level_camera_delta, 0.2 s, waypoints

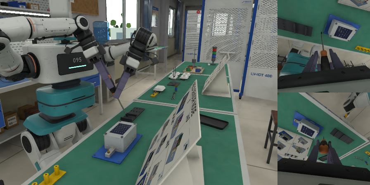R -117 213 819, 43 90 3, -5 0 100, 32. L -91 254 821, -43 90 -3, 7 0 -100, 46. Base. Camera 427, 0 29 96, 100 -1 0

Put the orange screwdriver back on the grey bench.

R500500500500500500468 L499500499500500500460
